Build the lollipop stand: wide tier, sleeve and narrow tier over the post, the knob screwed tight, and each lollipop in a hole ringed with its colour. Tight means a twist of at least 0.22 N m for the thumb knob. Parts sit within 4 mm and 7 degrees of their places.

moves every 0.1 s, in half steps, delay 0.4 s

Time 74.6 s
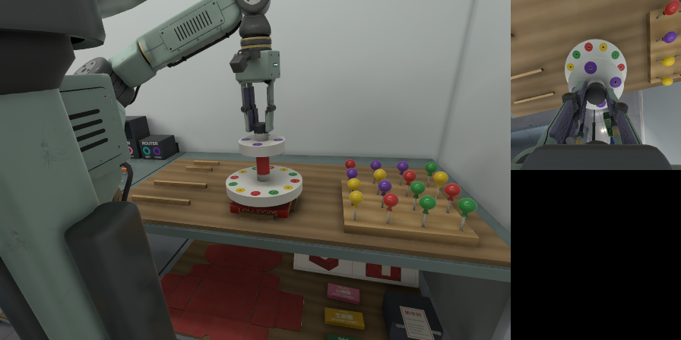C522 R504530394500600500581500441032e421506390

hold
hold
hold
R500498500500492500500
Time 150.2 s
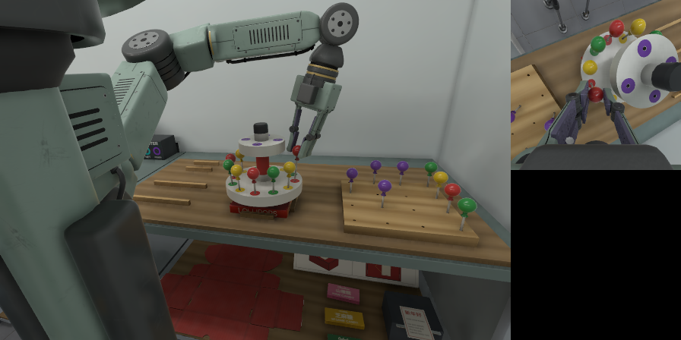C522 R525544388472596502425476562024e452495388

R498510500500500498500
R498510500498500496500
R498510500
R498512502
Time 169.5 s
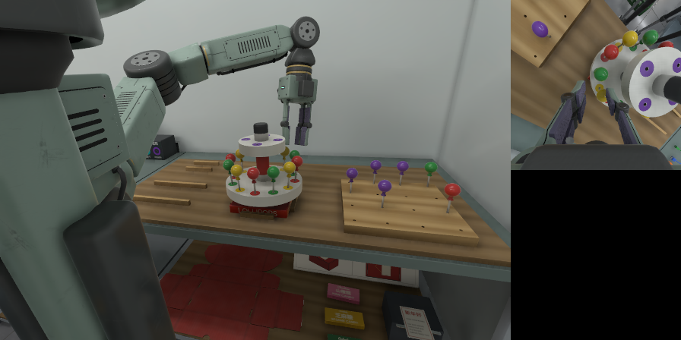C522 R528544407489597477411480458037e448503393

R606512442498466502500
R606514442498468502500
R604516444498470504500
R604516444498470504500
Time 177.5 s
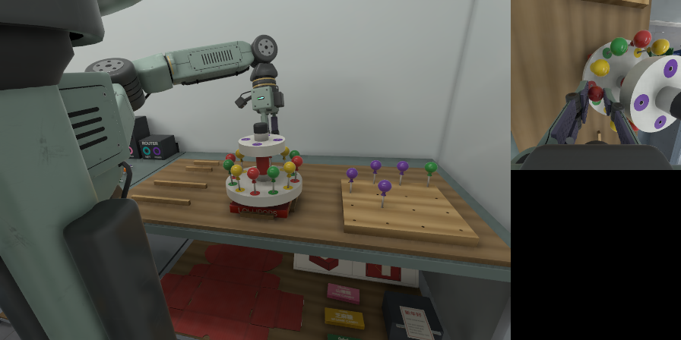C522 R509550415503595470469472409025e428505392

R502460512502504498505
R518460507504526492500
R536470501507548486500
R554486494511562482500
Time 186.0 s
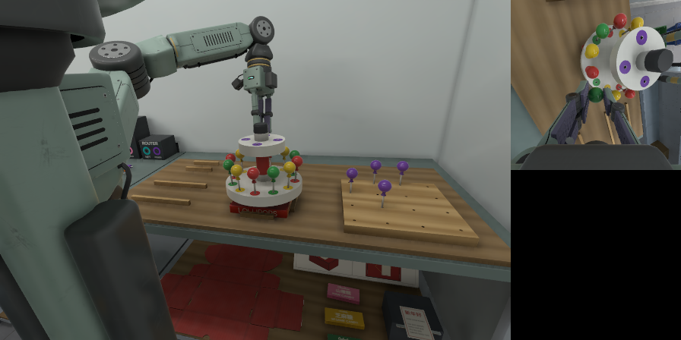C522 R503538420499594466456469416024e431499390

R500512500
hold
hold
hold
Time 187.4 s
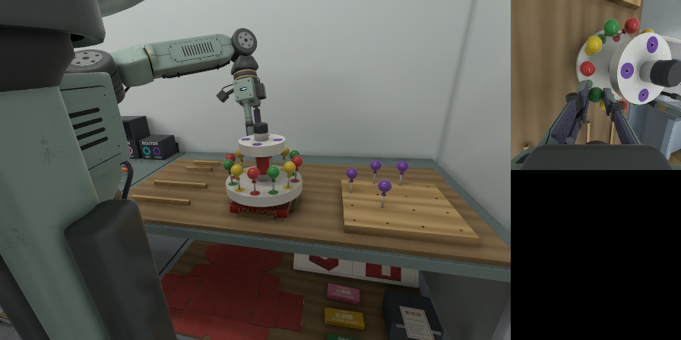C522 R499544416508593464478467408024e420501388

R500512498
R500510498502500502500
R502510498
R502510498502500500500
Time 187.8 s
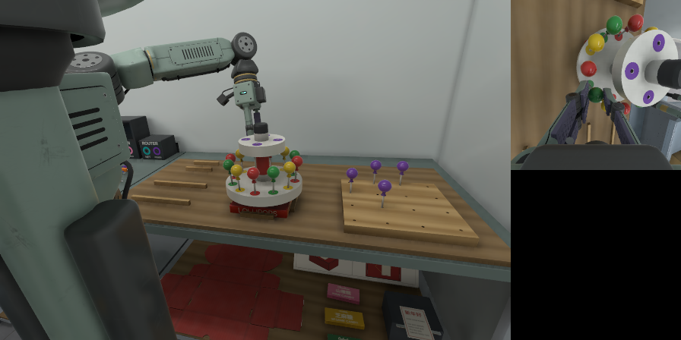C522 R499547416508593465478467408024e419502388

R500510500
hold
hold
hold
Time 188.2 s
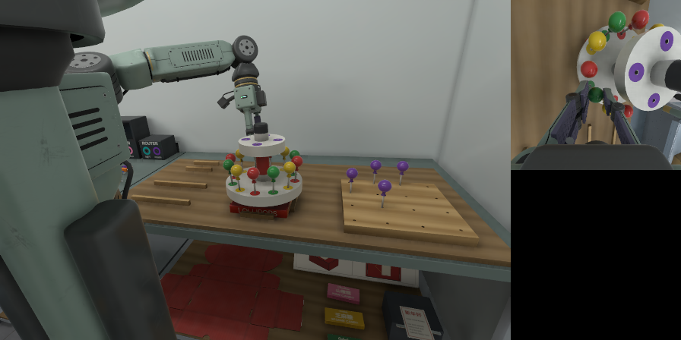C522 R499549415507594466479469408024e418502388

R500500500
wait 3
R500500500500500500511
hold
hold
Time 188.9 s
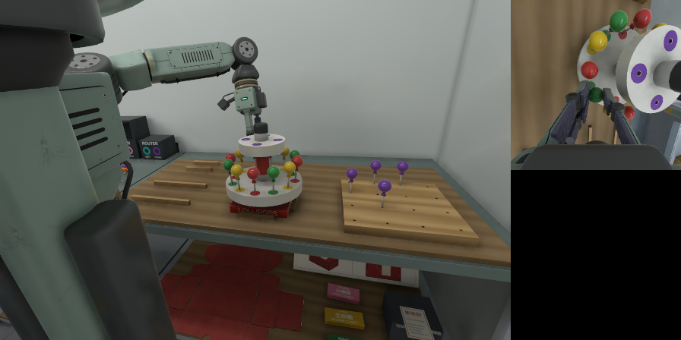C522 R499550415507594467479469407024e418502388

hold
R500494502
R498476508
R509464516502502500503
R541466522506504500500
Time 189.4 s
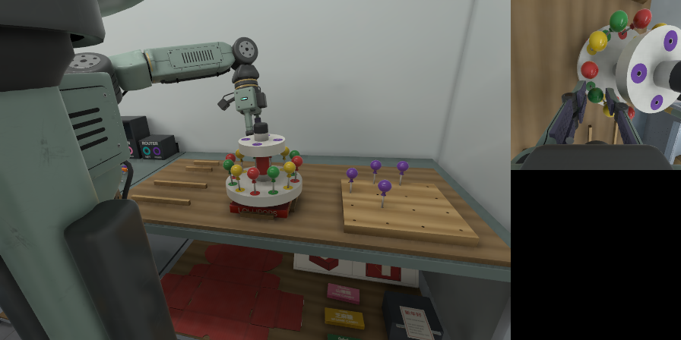C522 R499550415507594467479469407035e418502388

R575480521508508500500
R598494510508508500500
R606504496508508500500
R610506488510508500500
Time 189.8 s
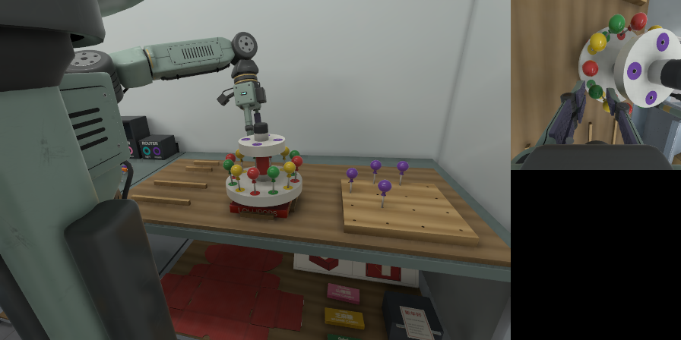C522 R499546417508594467478469407036e420501388

R609508482510508500500
R609510480510508500500
R607514480508508498500
R609516478508508498500
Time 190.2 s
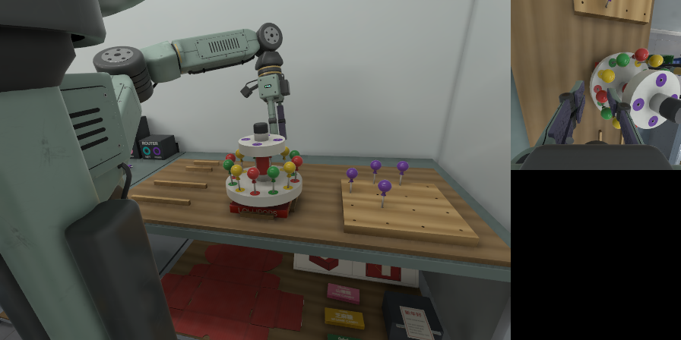C522 R517544419506596472473474407038e437500391

R605518478508506500500
R607516476508506500500
R605518474508506498500
R597524474506506498500
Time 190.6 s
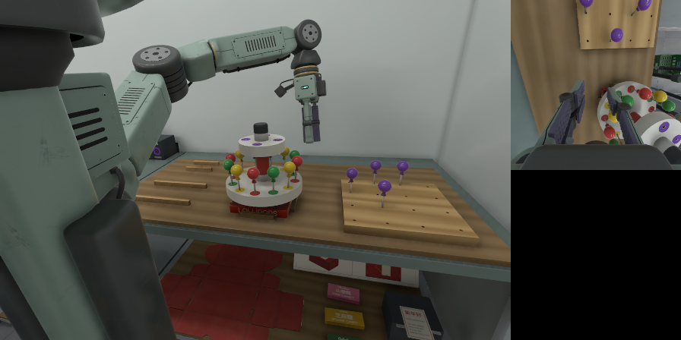C522 R540545414504597477467480408038e456501392

R579530475506504500500
R551534480504502500500
R526528487
R510516496
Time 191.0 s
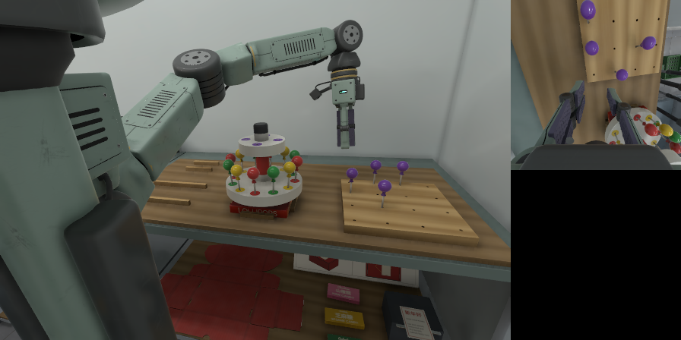C522 R561549409504598482463484408038e476505388

hold
hold
hold
R508514496
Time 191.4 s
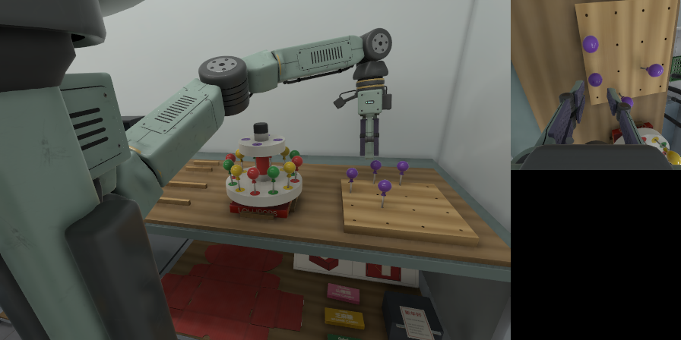C522 R573555405503599484461486409038e487509385

R514526491500500500496
R516530489
R512520494
R506510496
hold
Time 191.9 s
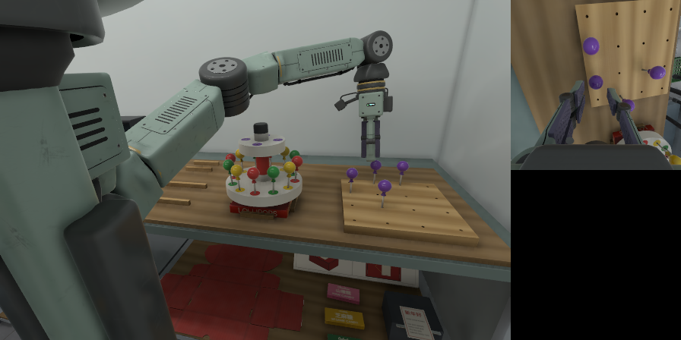C522 R574556404504599484461487409038e487509385

hold
R500500500498500500487
hold
R500500498500500500500
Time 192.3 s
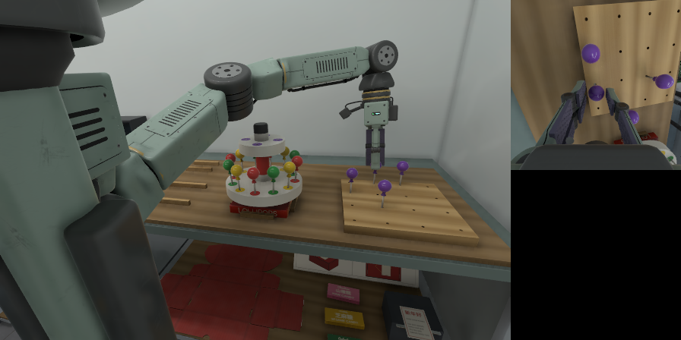C522 R576561403503599484461487409034e489511385

hold
hold
hold
R500496500
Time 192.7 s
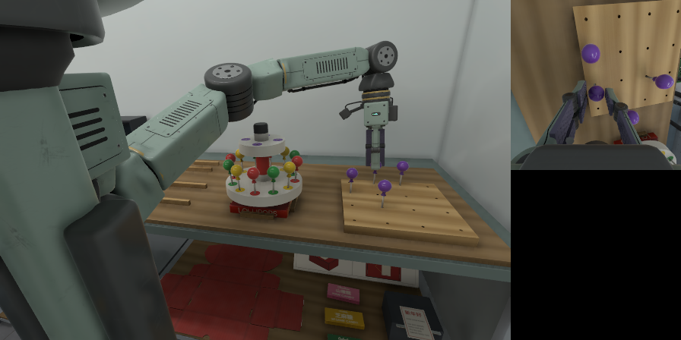C522 R576561403503599483461486409028e489512385

R500478502
R496458502
R478440503
R454432504502500498500
R428434507
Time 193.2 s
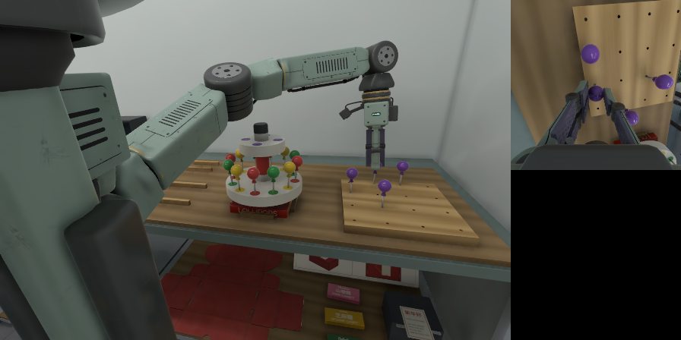C522 R576561403503599484461486409025e489511385

R410440505500500498500
R406444504500500498500e403478524
R404444506500500498500e401484518
R406444506500500498500e408484510
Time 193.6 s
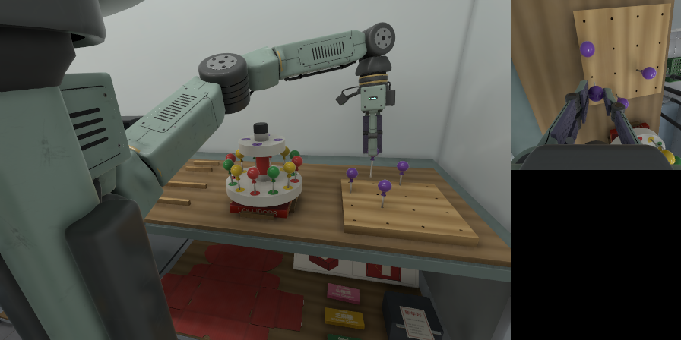C522 R572550403504599484461487409025e485506385

R404444506500500498500e412492509
R402444506e414496505
R402450506500500498500
R402452506
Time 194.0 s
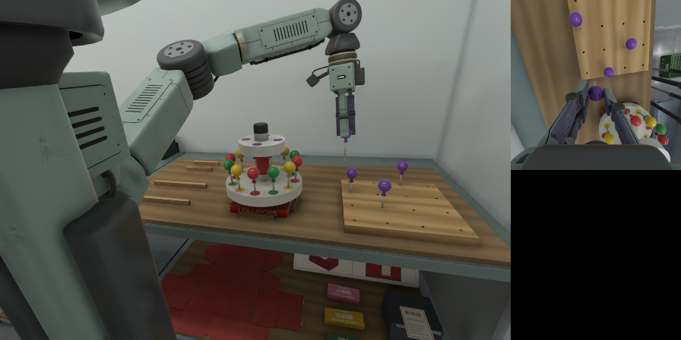C522 R553538405507599486461489409025e465499389

R400452504502500498500
R398456498
R398460492500500498500
R397460480500500498500e413496473
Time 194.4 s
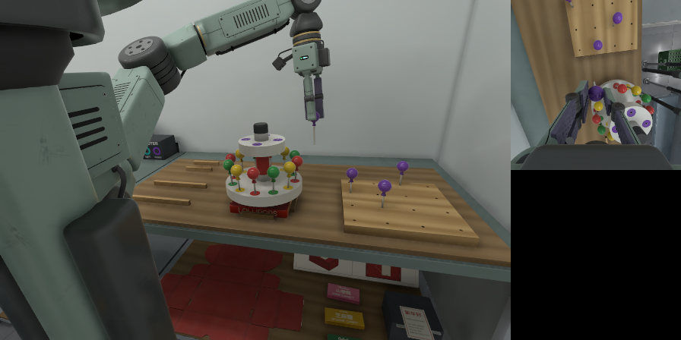C522 R534527406509599486461491408025e447497390

R401464470
R414480461500500500500
R430498461500502500500
R459516474
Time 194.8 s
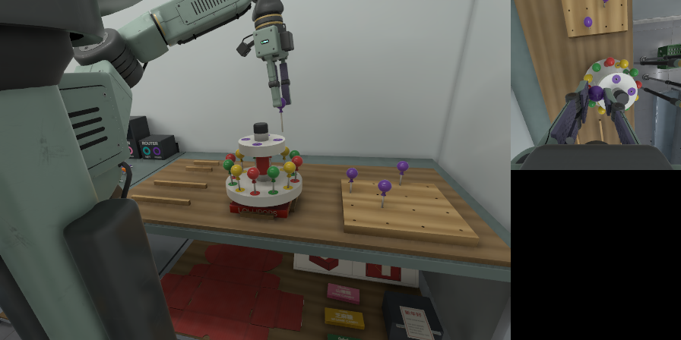C522 R513518406511599488461493408025e428493386

R482526489
R498522498498500500500
hold
R500502500
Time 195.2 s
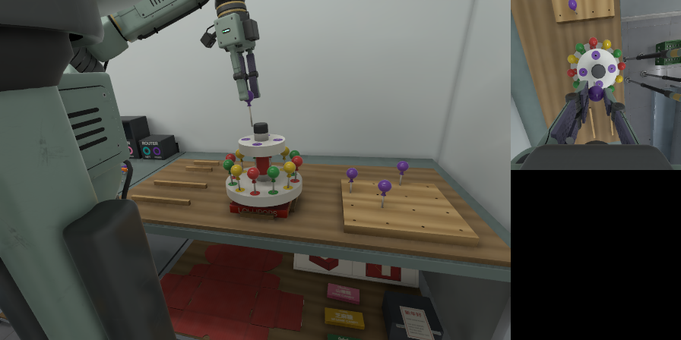C522 R495513399512599489461495408025e412493379

hold
hold
R500502500
R498506500500500498500
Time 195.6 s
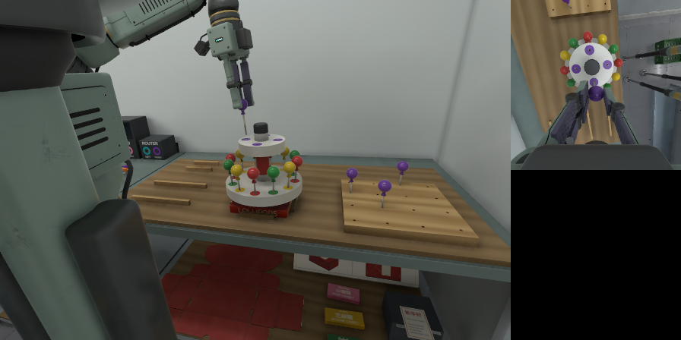C522 R493517397512599488460494408025e408495379

R496510502
R496510502
R498510500
R500510500
R500510500
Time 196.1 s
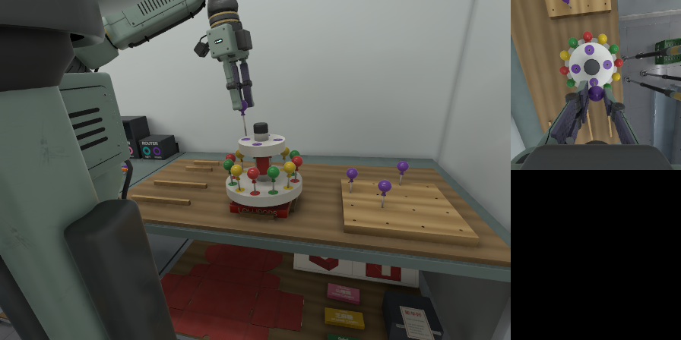C522 R493518397513599488460494408025e408496379

R500512500
R500512500
R500512500
R502510500
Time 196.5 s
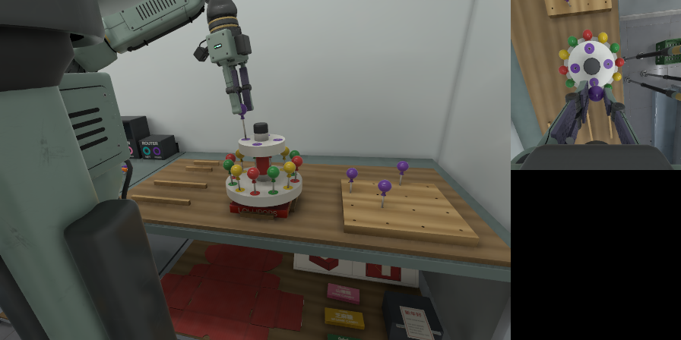C522 R492520398513598488460494408025e406497379

R502510500
R500510500e498512506
R500512500
R500510500
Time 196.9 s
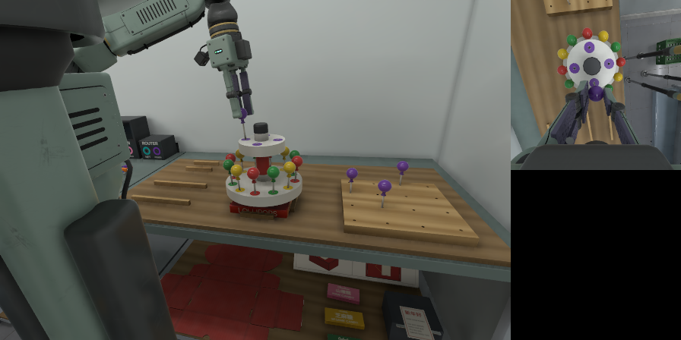C522 R492522398513599488460494408025e406498379

hold
hold
R500502500500500500510
hold
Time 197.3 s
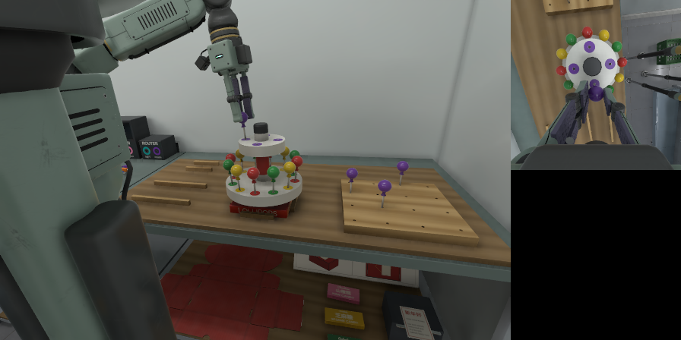C522 R493525398513598488460494408025e405500380

hold
hold
hold
hold
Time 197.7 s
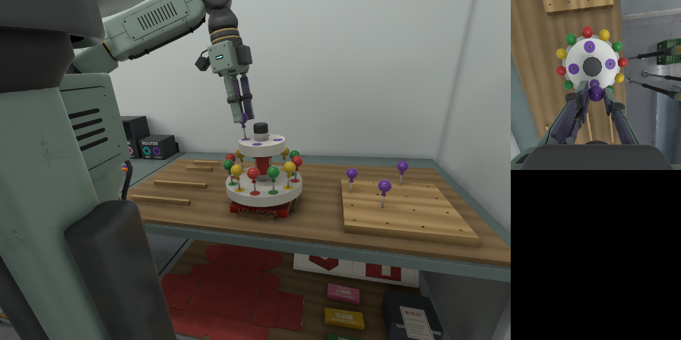C522 R493525398513598489460495408027e405500380

R498488502
R496466504
R518462503500500500503
R558480498498500502500
R592510496498500504500
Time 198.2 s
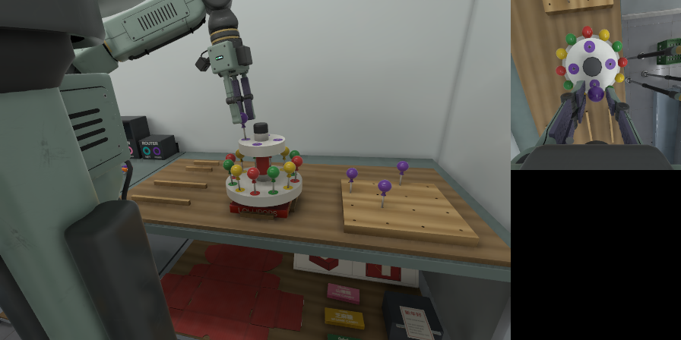C522 R493525398513598488460495408035e405500380

R608530496498500506500e589490533
R608544496498500506500e591500535
R604554498498500504500e589508531
R602560500498500504500e587514527
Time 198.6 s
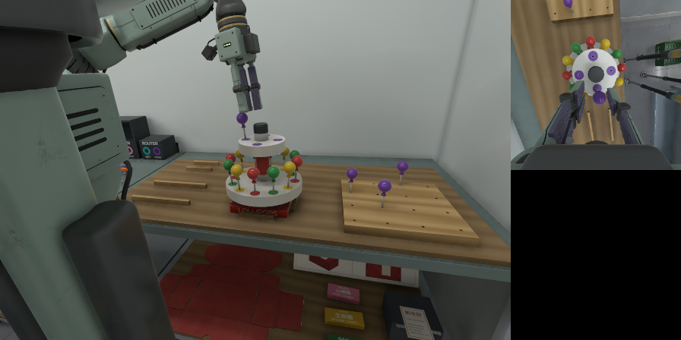C522 R500519398512598488460493408038e411496381

R600566502498500504500e589520527
R596568502498498504500e587524523
R594570502e587530519
R594574500500500502500
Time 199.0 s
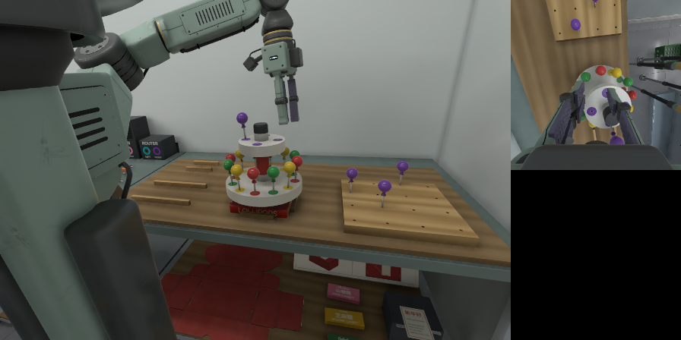C522 R521529397507599486461490409038e430495387

R588572499500500502500
R570566493
R546554488
R522534491500500498500
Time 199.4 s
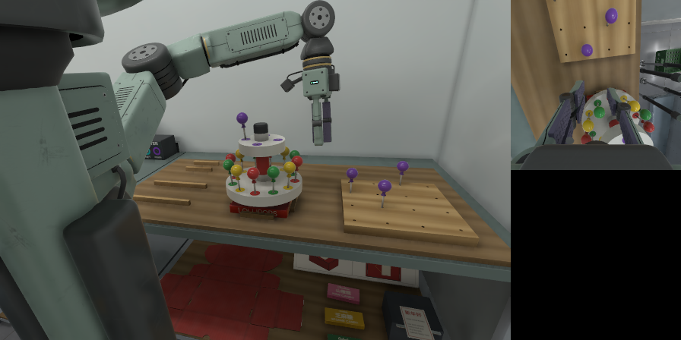C522 R541543397504599484461487409038e449500392

R508514496
R502504500
hold
hold
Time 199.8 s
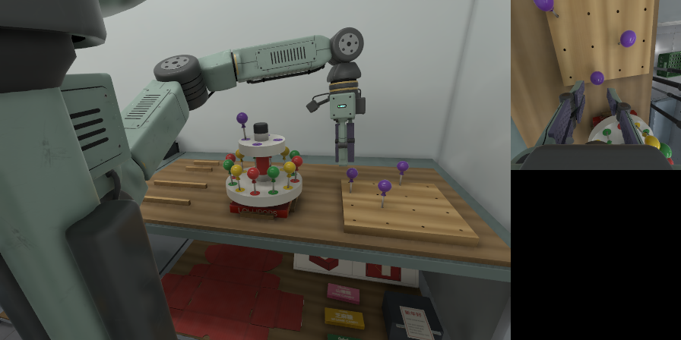C522 R554555395503599484461486409038e463506393

R508512492
R515524485500500500496
R517528483
R512520490
R506510496
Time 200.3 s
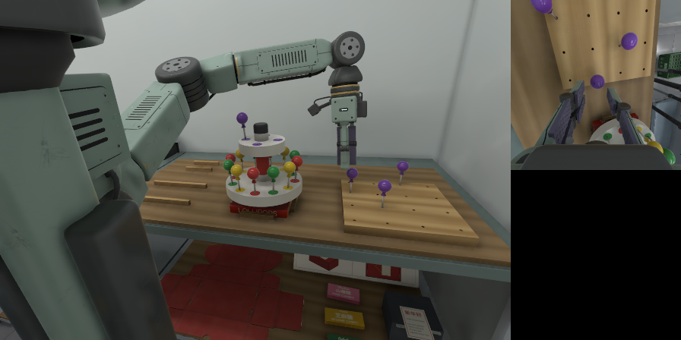C522 R554556395504599484461487409038e463507393

hold
R500500500
R500500500500500500487
hold
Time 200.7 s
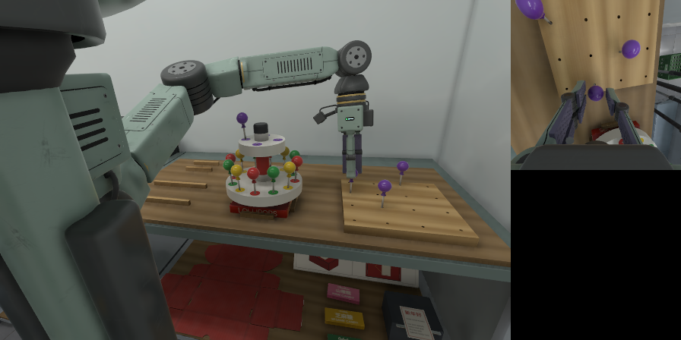C522 R557561392503599484461487409034e466509393

hold
hold
R500496500
R500480500
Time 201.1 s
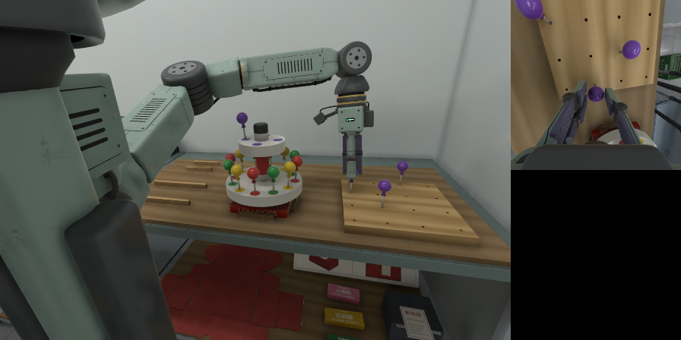C522 R558561392503599484461487409027e466509393

R498458500
R482438497
R464426493502504500500
R442424488504506500500
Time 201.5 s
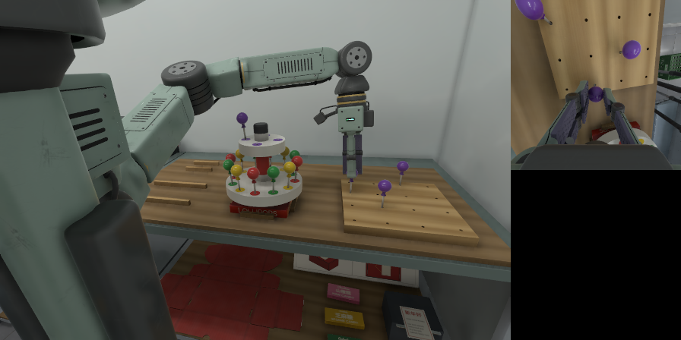C522 R558560392503599484461486409024e466509393

R427428483506508500500e436466492
R421430479506506500500e432488501
R419430481504508500500e436492498
R417432481504508500500e434482491
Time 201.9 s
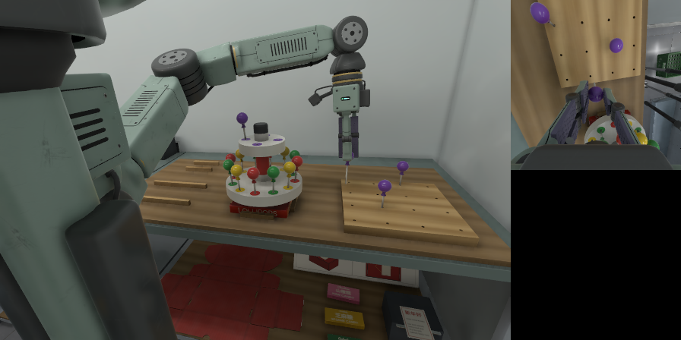C522 R553547391504599485460488409024e463503392

R417432481506508500500e433474483
R417434481506508500500
R413438483506508500500
R407440486506508500500
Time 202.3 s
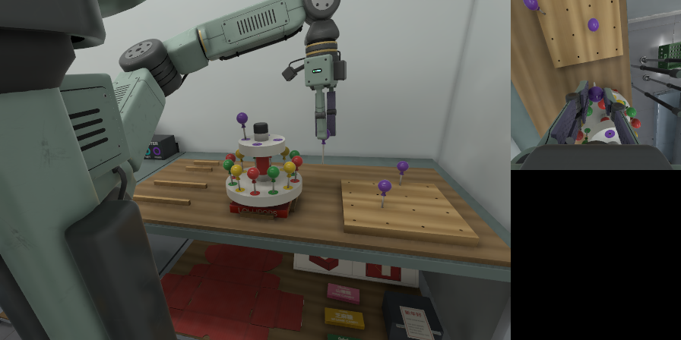C522 R536533387504599489455492411024e449498391

R408446490504508500500
R416466493504508502500e437506486
R428488499502506502500e437506482
R454510502502504500500e453506486
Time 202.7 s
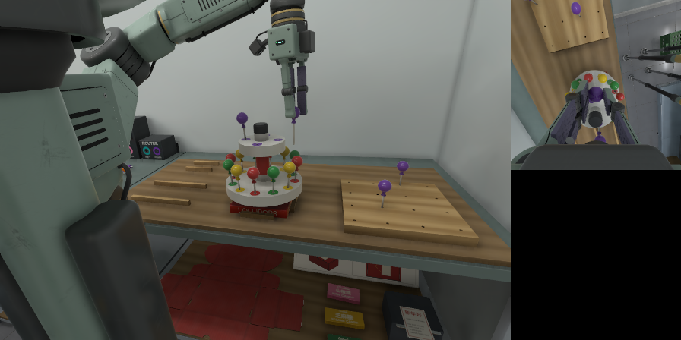C522 R519519384505600494450498413024e434493387

R480522501
R498522500
hold
R500502500
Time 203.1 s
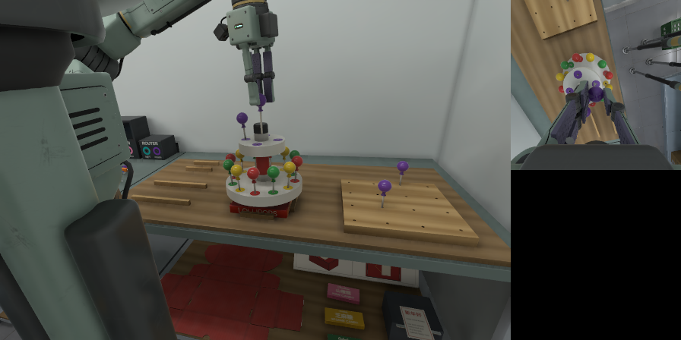C522 R502513383505600497446501416024e420493383

R500500500
hold
hold
R498502500
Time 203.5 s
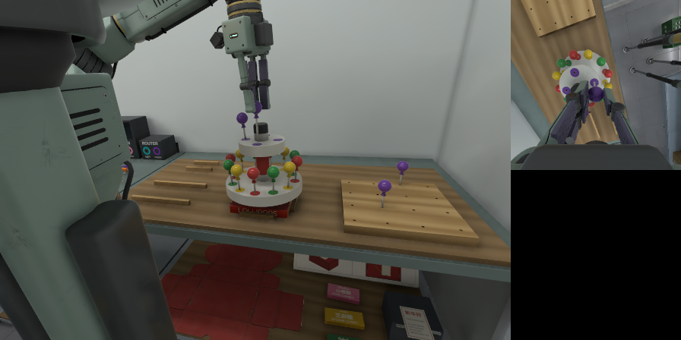C522 R501517383505600497446501416024e416494382

R496506500
R494508502
R496510502
R498510500
R500510500
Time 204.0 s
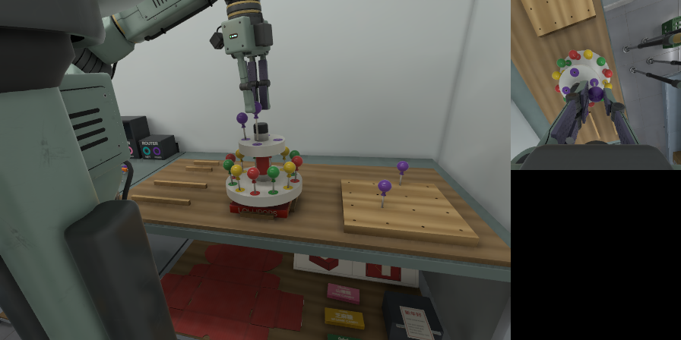C522 R501517383506600497446501416024e416494382

R500510500
R500512500500500498500
R500512500
R500512500
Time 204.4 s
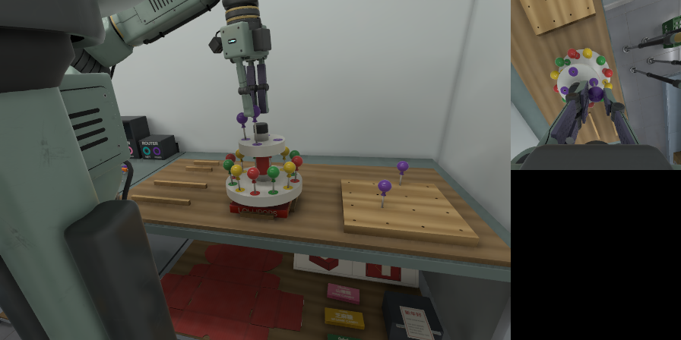C522 R500519383506600497446501416024e415495382

R500512500
R500510500
R500510500
R500512500
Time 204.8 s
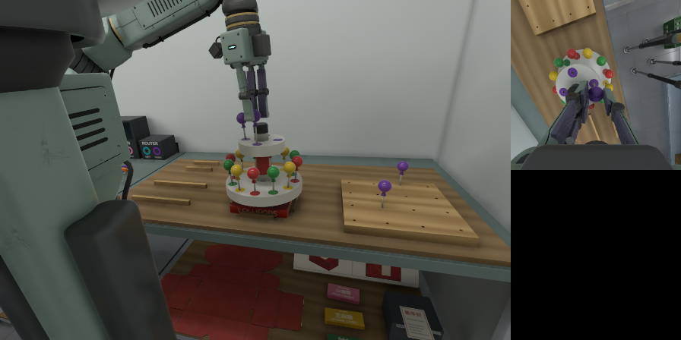C522 R500522383506600497446501416024e414497383

R500510500
hold
hold
R500502500500500500511
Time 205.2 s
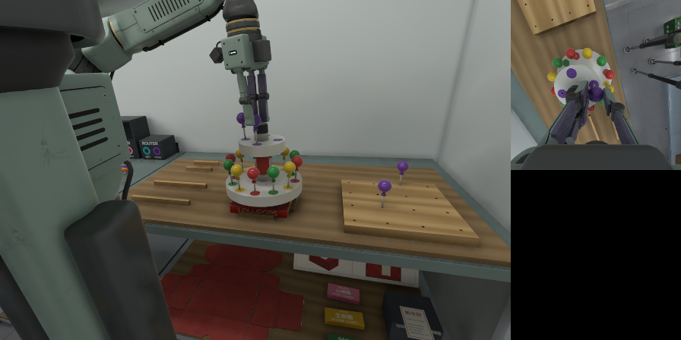C522 R500524383506600498446501416024e413497383

hold
hold
hold
R500488500
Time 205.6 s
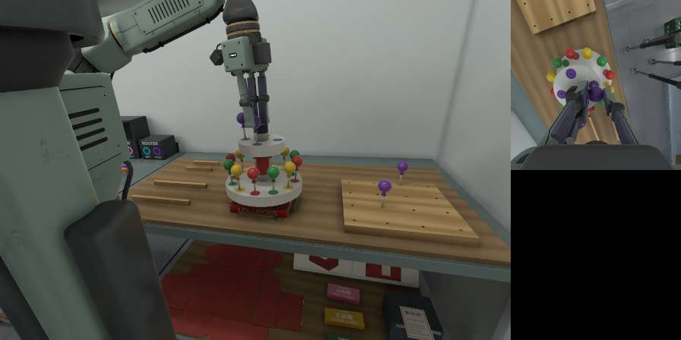C522 R500525383507600498446502416025e413498383

R498466500
R510458498502514502500
R532468493504540504500e553494520
R556490488504560506503e575506533
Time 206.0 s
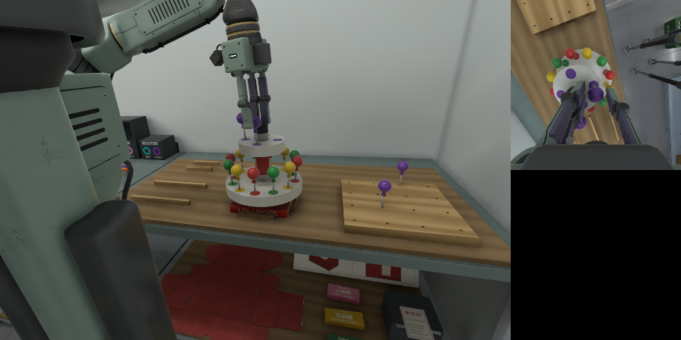C522 R500525383507600498446502416035e413498383

R568508487504568506500e585512535
R572514487506570506500e587514531
R574514487504574504500e591516529
R574514489504572506500e589518523
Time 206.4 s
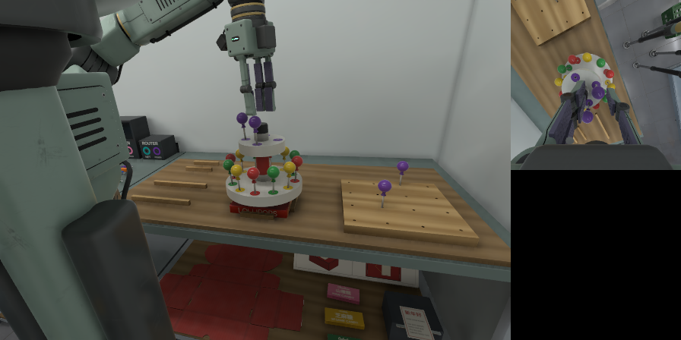C522 R504518382505600498431502427035e418495384

R572516491502572506500
R572516491502572506500
R572516491500572506500e578506499
R572518491500572506500e574500493
